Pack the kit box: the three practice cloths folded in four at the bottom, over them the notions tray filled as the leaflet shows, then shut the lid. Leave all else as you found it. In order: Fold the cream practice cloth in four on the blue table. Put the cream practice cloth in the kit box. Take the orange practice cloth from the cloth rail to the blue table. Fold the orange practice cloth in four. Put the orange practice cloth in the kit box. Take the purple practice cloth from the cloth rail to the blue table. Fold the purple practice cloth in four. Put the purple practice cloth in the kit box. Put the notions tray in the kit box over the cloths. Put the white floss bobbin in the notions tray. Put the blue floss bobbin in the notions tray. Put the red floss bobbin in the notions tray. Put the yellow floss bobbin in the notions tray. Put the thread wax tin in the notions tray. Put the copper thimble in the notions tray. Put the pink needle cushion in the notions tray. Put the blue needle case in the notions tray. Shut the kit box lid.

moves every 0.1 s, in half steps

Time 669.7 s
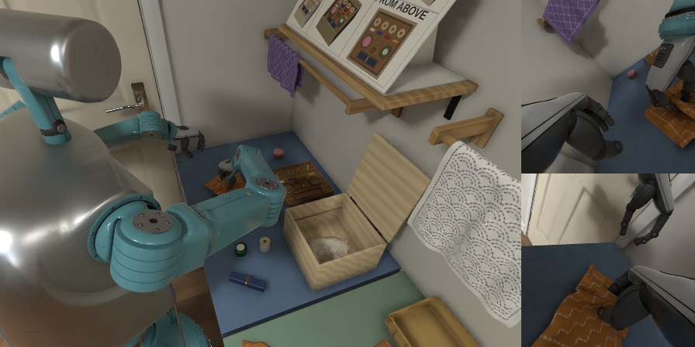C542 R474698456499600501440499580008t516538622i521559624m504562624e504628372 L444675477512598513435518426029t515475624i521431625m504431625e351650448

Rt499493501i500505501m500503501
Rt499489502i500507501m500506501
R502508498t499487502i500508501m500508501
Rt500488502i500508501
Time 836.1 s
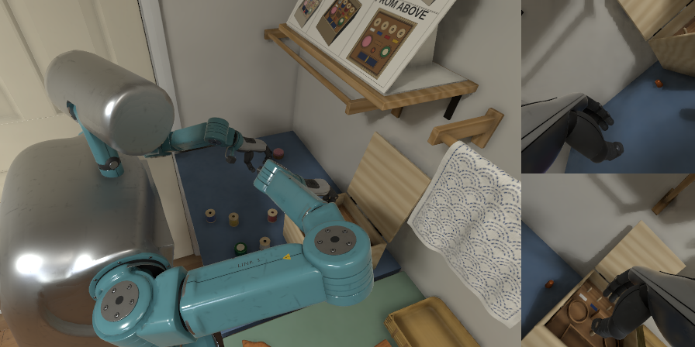C542 R540658393520598508591479536043t515518624i521576626m504576625e530597312 L504674457516598508413518454034t515478624i521429625m504428625e412662469

R441498500i500502500e493492526 L536496556500482502500
R436502497502502498500t500498501i500502500m500502500e492494530 L534496556500484500500t500505500i500496500m500496500
R435504493t500498501i500502500m500502500e492496530 L530496555500486500500t500503500i500498500m500498500
R433510492t500498500e491502535 L523498552500486500500t500505500i500496500m500496500
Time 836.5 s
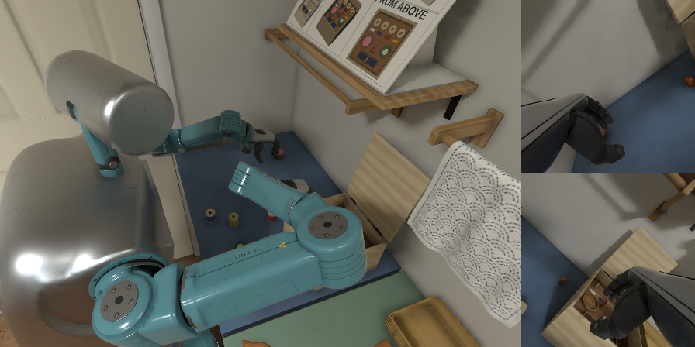C542 R526658393522597509591477535049t515515625i521578626m504579625e529596318 L510673469514599509418516445042t515482624i521425625m504425625e419660469

R435514491500502500500i500502500e490504539 L521498549500488500500t501502500i500498500m500498500
R435520491m500501500e489510543 L519496551500488500500t501505500i500495500m500495500
R437524493500502498500t500499500e489514545 L519498551500488500500t500502500i500498500m500498500
R445536493e489524545 L520500553500488500500t500505500i500495500m500495500
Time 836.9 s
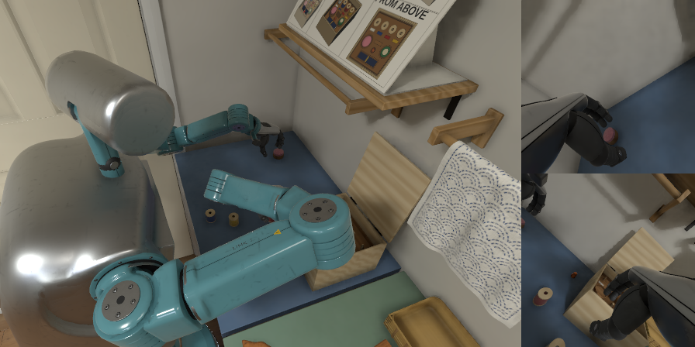C542 R513663391523597509591476534051t515514624i521580626m504580625e527598327 L514673480512599510423516438050t515486624i521421625m504420626e423659469

R454546494e489532543 L518500555500490500500t500502500i500498500m500498500
R464556495e491538537 L517502550500492502500t500504500i500496500m500496500
R475562497e491540533 L513502542500492502500t500502500i500498500m500498500
R483566497 L509504535500494500500t500503500i500497500m500497500
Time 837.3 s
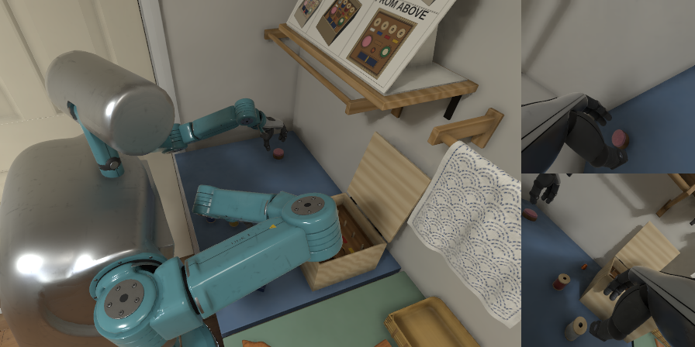C542 R506675390523597508591476534052t515513624i521580626m504580625e525606335 L518673489510599510427514433057t515489624i521417625m504417625e426656470

R487564499 L508504529500494500500
R492552500 L507504521t500502500
R498536498 L503502514500498500500i500499500
R500518498 L502500508500498500500
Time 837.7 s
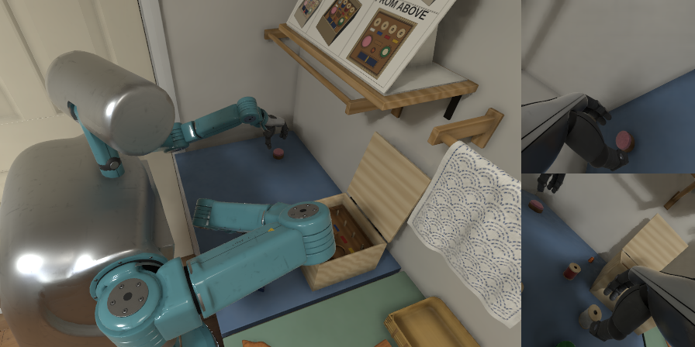C542 R505685390523597508591476534052t515513624i521580626m504580625e524614338 L519674494510599510429514431061t515491624i521415625m504415625e428656470

hold
hold
hold
R502506502
R505514503t500502500i500499500
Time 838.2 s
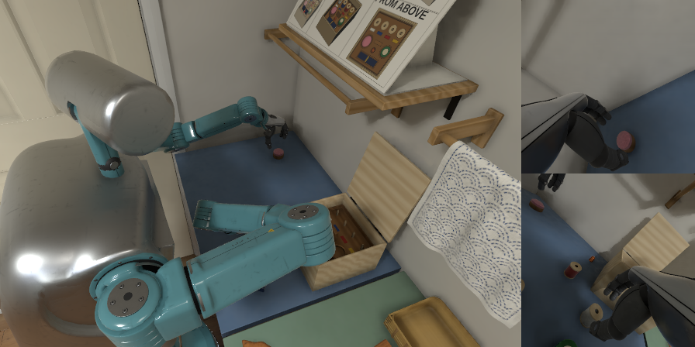C542 R505686390523597508591476534052t515513624i521580626m504580625e524614338 L519674494510599510429514431061t515491624i521415625m504415625e428655470

R505522503t500501500m500499500e497508505
R505526503t500502500i500498500m500498500e497510505
R502530502t500505500i500496500e497516505
R502530502t500502500i500498500m500498500e497518503
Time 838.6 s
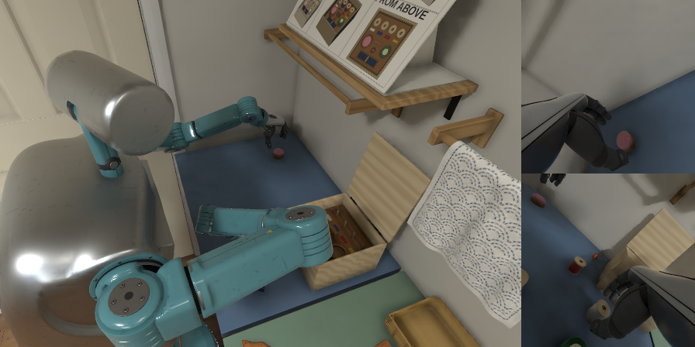C542 R506692390523597508591476534046t515517624i521577626m504578625e523617339 L519674494510599510429514431061t515491624i521415625m504415625e428655470

R502524500t500505499i500496499m500498499
R500516500t500499500i500501500m500499500
R500510500
hold
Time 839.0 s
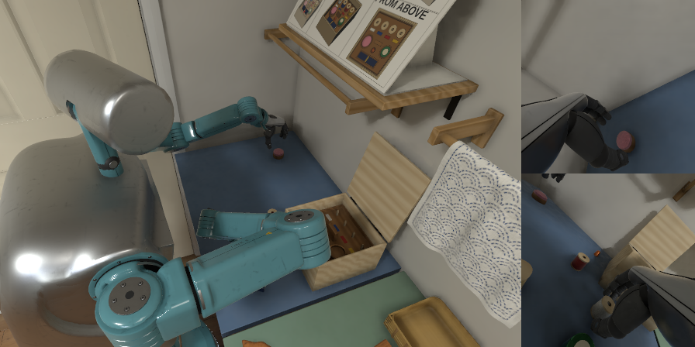C542 R506695391523597508591476534045t515517624i521577626m504577625e523619339 L519674494510599510429514431061t515491624i521415625m504415625e428655469

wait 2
Rt500501500i500499500
Rt500506499i499496499m500498499
Rt500502500i500497500m500498500
Rt500503500i500497500
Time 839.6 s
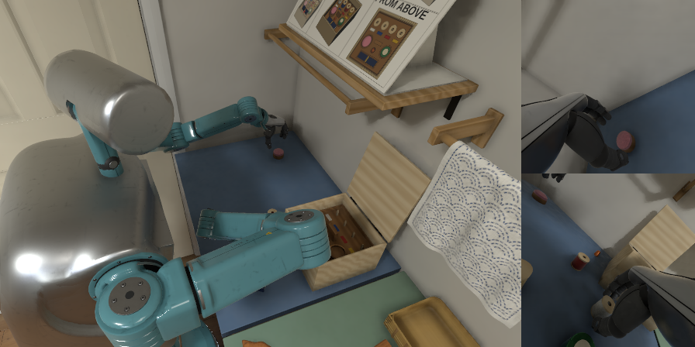C542 R506695390523597508591476534040t515520624i521574625m504575625e523620339 L519674494510599510429514431061t515491624i521415625m504415625e428655470

Rt501508499i500494499m500497500
Rt500501500i500499500m500499500
Rt500505500i500496500m500498500
Rt499497500i500502500m500500501
Rt500504500i500497500m500498500
Rt500499500i500501500
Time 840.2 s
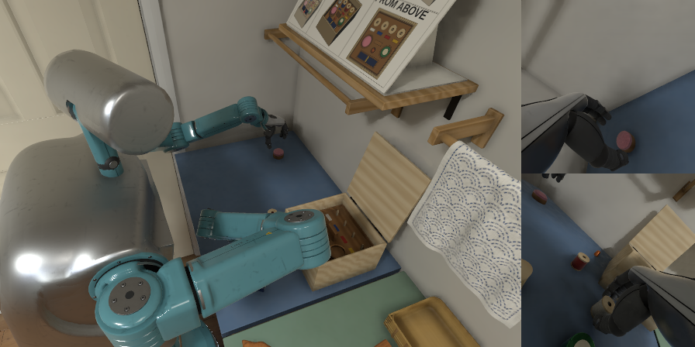C542 R506695390523597508591476534033t515524624i521571625m504573626e523620339 L519674494510599510429514431061t515491624i521415625m504415625e428655470

Ri500499500m500497499
Rt500503500i500498500
Rt501510498i500493499m500496499
Rt500500501i500499500m500499500
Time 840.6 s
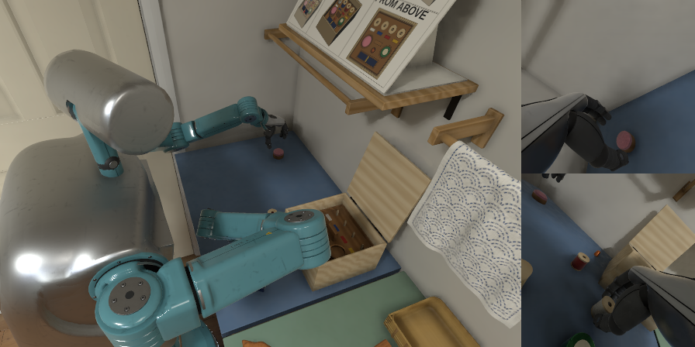C542 R506695390523597508591476534028t516527624i521568625m504570625e523620339 L519674494510599510429514431061t515491624i521415625m504415625e428655470

Rt499500500
Rt500506499i500496499m500499500
Rt501514496i499492498m500497499
Rt501514496i499491498m500496499
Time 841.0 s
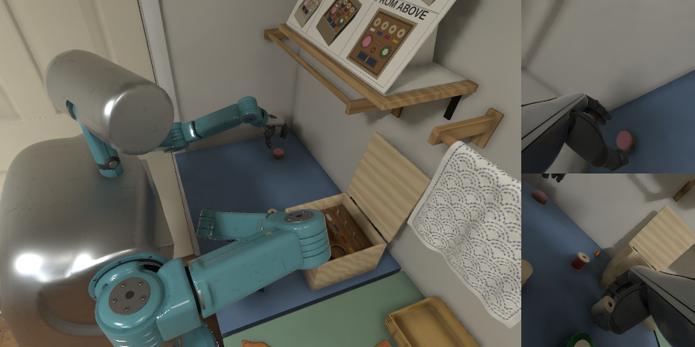C542 R506695390523597508591476534026t515528624i521568625m504570625e523620339 L519674494510599510429514431061t515491624i521415625m504415625e428655470

Rt501513497i499491498m500495499
Rt501512497i500491498m500494499
hold
hold
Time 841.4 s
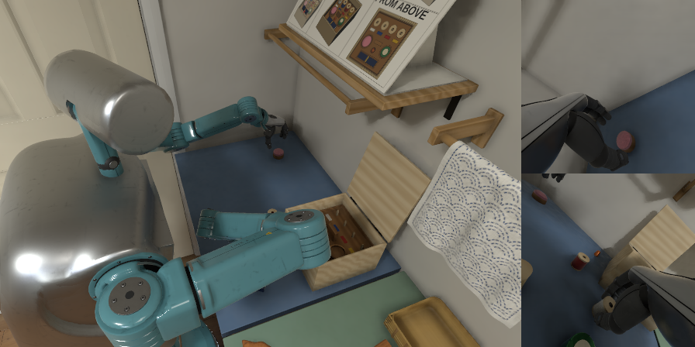C542 R506695390523597508591476534024t515528624i521566625m504569625e523620339 L519674494510599510429514431061t515491624i521415625m504415625e428655470

hold
hold
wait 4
R498486500
R498470498
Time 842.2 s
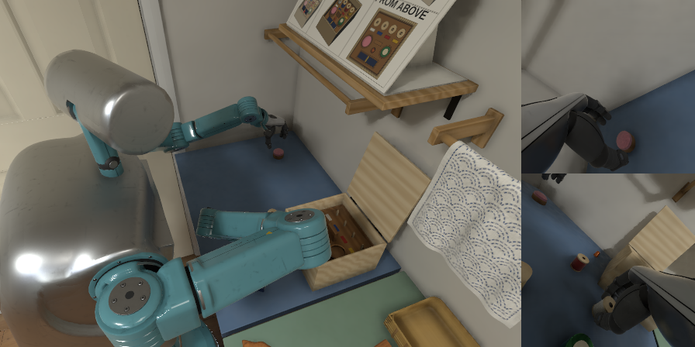C542 R506693390522597508591476534024t515528624i521566625m504569625e523619339 L519674494510599510429514431061t515491624i521415625m504415625e428655470

R498454498
R498444500e505458495
R500438500
R500438500
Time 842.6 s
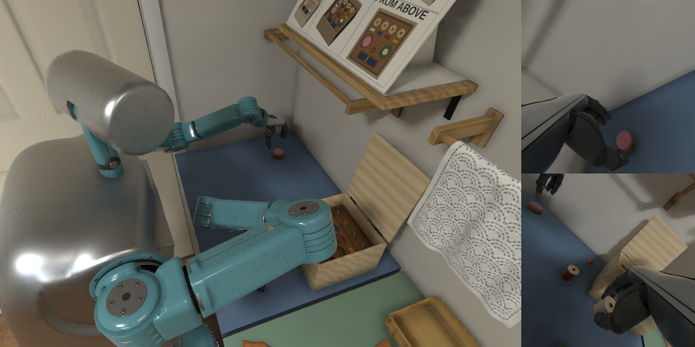C542 R505681390523597509591476534024t515528624i521566625m504569625e524612338 L519674494510599510429514431061t515491624i521415625m504415625e428655470

R504438501498502498500
R509440504497502497500
R515442505497502497500e501458487
R520444506497502497500e501458485
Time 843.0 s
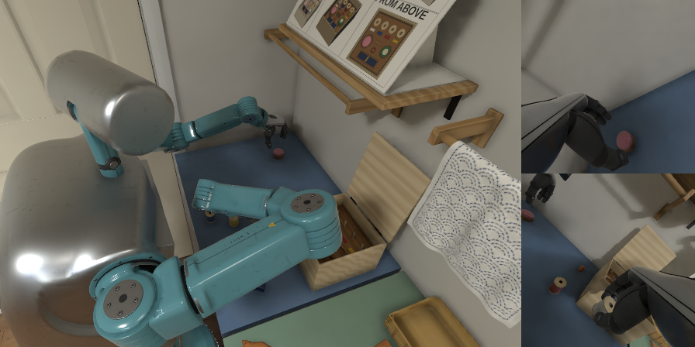C542 R508668391524597507591475533024t515528624i521566625m504569625e524604335 L519674494510599510429514431061t515491624i521415625m504415625e428655470

R528448508499502496500e499460484
R537454512499504496500e502470481
R546468515499504496500e504482481
R553478517501502496500e504486481
